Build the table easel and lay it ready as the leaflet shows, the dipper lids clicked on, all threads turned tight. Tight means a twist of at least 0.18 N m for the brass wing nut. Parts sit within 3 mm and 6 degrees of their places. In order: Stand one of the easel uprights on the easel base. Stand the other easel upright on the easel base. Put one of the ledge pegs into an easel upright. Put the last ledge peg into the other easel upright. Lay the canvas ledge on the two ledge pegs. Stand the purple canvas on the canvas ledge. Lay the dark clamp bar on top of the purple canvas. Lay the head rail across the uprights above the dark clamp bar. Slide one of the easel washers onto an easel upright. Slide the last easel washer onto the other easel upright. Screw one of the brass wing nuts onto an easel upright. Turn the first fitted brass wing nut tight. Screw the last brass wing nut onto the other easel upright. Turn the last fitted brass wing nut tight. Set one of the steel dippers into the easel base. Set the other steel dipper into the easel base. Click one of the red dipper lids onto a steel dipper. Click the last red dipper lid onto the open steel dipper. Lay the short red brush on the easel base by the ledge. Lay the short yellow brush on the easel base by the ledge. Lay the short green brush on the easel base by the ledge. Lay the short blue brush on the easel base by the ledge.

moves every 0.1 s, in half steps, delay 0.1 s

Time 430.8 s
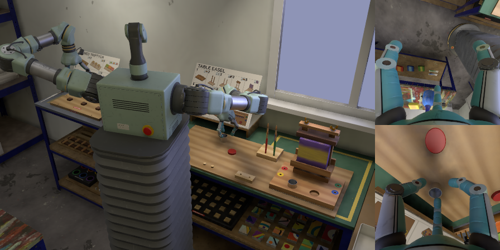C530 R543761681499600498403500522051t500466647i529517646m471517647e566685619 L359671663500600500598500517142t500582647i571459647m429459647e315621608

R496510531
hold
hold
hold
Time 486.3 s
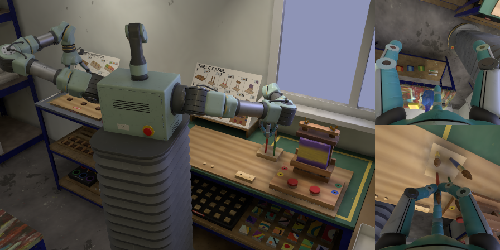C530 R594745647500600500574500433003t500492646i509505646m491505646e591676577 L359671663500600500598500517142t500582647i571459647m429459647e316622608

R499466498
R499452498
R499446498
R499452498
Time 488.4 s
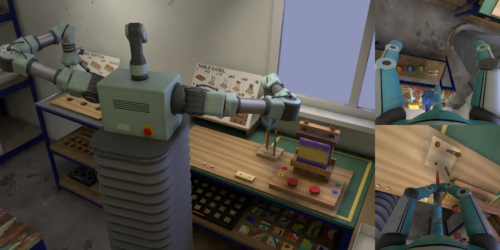C530 R594730639504600498577495437003t500492646i509505646m491505646e593667570 L359671663500600500598500517142t500582647i571459647m429459647e316622608

R534502394492484489500
R545516393493486490500
R551524403494488492500t500509495i485494492
R550526419494490494500
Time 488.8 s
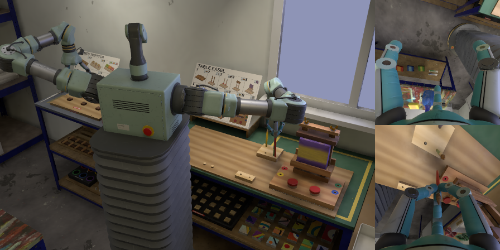C530 R600732622511599494582488444003t500492646i509505646m491505646e594663556 L359671662500600500598500517142t500582647i571459647m429459647e316622608

R541522440495492496500
R530516459495496496500
R516508475
hold
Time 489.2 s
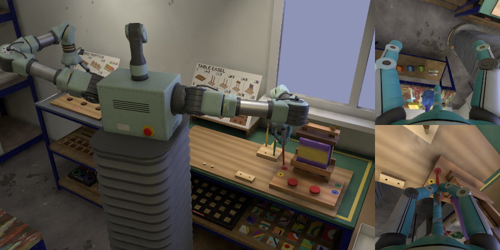C530 R606736614513599492583485447003t500492646i509505646m491505646e594661550 L359671663500600500598500517142t500582647i571459647m429459647e316622608

R502500495
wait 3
Rm514493491
hold
hold
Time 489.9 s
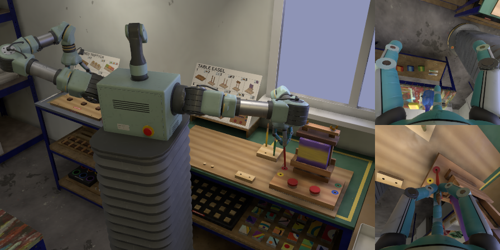C530 R606736613513599491583484447003t500492646i509505646m491505646e594661550 L359671663500600500598500517142t500582647i571459647m429459647e316622608

hold
R498496501
hold
R498496501
R498496501
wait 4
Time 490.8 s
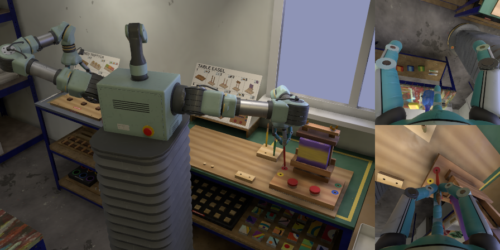C530 R606736614513599491583484447003t500492646i509505646m491505646e594662551 L359671663500600500598500517142t500582647i571459647m429459647e316622608

R499500498
R499504498
R499508498
R499510498
R499508498
R501508497
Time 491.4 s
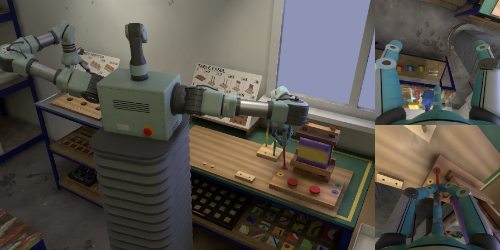C530 R606737614513599491583484447003t500492646i509505646m491505646e594662551 L359671663500600500598500517142t500582647i571459647m429459647e316622608

R501506497i485493491m515494491
R500508496
R500508496
R501510497
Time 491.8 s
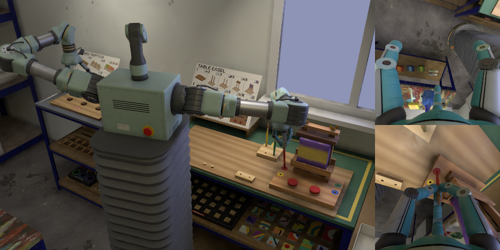C530 R606739614513599491583484447003t500492646i509505646m491505646e594663551 L359671663500600500598500517142t500582647i571459647m429459647e316622608

R501508497
hold
hold
hold
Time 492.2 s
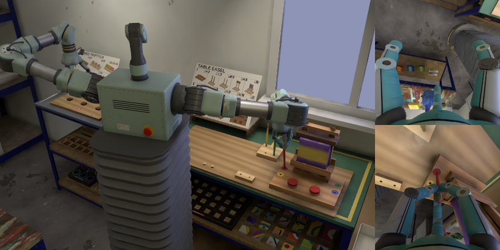C530 R606740614513599491583484447003t500492646i509505646m491505646e594663551 L359671663500600500598500517142t500582647i571459647m429459647e316622608

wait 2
R500498496
R503498494
R510498488
R512500485
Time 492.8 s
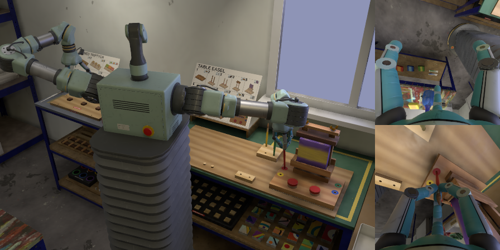C530 R607740613513599491583484447003t500492646i509505646m491505646e594663551 L359671663500600500598500517142t500582647i571459647m429459647e316622608

R513502482
R512506485
R510510488
R505514493
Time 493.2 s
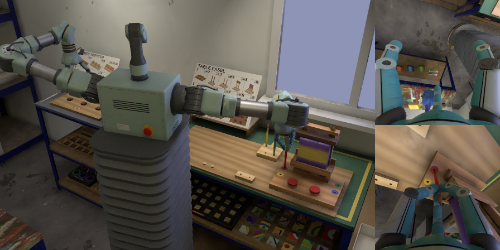C530 R609742611513599492583484447003t500492646i509505646m491506646e594662549 L359671663500600500598500517142t500582647i571459647m429459647e316622608

R502514495
R498510496
R499504498
Rt500506498i488495494m511495494
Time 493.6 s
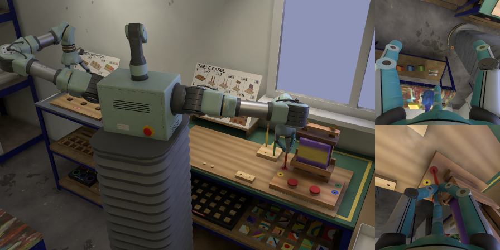C530 R609744610513599492583484447003t500492646i509505646m491506646e594663549 L359671663500600500598500517142t500582647i571459647m429459647e316622608

Rt500502499i496498498m504498498
R499498498t500499500i501500500m499500500
Rt500498500i502501500m498501500
Rt500497499i502501499m498502499
Rt500496499i503502499m497502499
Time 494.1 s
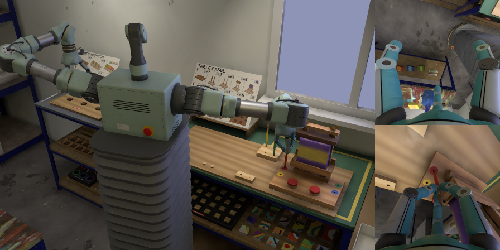C530 R609744610513599491583484447008t500490646i511506647m489507647e594663549 L359671663500600500598500517142t500582647i571459647m429459647e316622608

Rt500491500i506504500m494503500
Rt500492501
hold
hold
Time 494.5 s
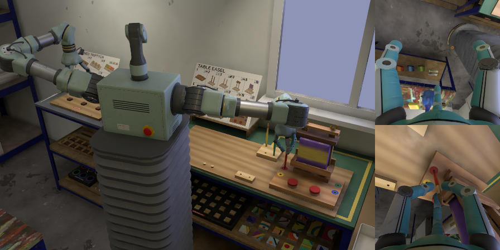C530 R609744610513599491583484447022t500481646i516510646m484509646e594663549 L359671663500600500598500517142t500582647i571459647m429459647e316622608

Ri501500500
hold
hold
R499490498
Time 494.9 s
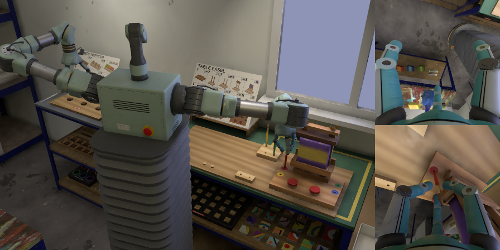C530 R609744610513599491583484447024t500481646i517510647m483510647e594663549 L359671663500600500598500517142t500582647i571459647m429459647e316622608

R499480498
R499466498
R499454498
R498448496
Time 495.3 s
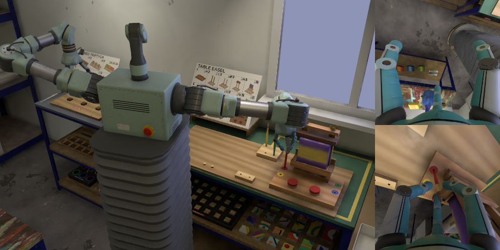C530 R609741610513599492583484447024t500481646i517510647m483510647e594661548 L359671663500600500598500517142t500582647i571459647m429459647e316622608

R499444498
R497448504501498502500
R498452513t500498500m499501500
R491454530502500504500
